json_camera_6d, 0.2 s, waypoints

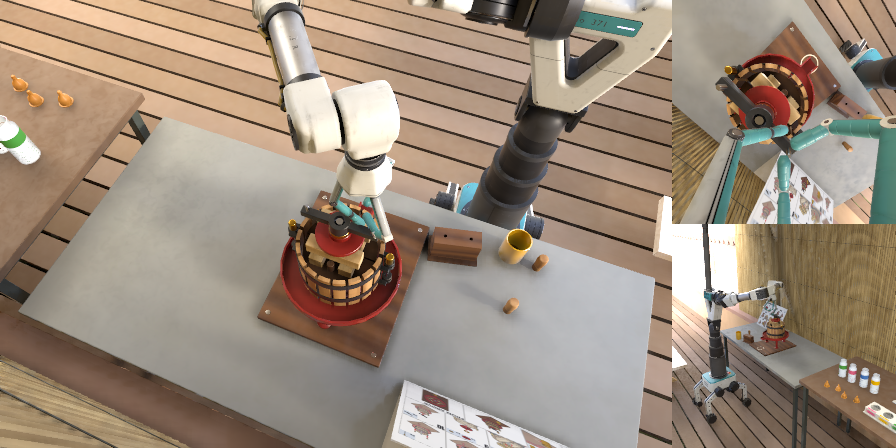R 47 -3 884, 2 48 88, 100 6 -6, 9, tips 0 1 199, 14 8 146, -14 8 146. Base. Camera 1091, -2 -48 -88
{"arm": {"position": [0.047, -0.003, 0.884], "rotation": [0.077, -0.878, 0.473, 0.997, 0.057, -0.056], "gripper": 0.009, "thumb": [0.000, 0.001, 0.199], "index": [0.014, 0.008, 0.146], "middle": [-0.014, 0.008, 0.146]}, "base": [0.000, 0.000, 0.000]}

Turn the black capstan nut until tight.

{"arm": {"position": [0.046, -0.004, 0.882], "rotation": [0.075, -0.876, 0.477, 0.997, 0.056, -0.054], "gripper": 0.008, "thumb": [0.000, 0.001, 0.200], "index": [0.014, 0.008, 0.147], "middle": [-0.014, 0.007, 0.147]}, "base": [0.000, 0.000, 0.000]}
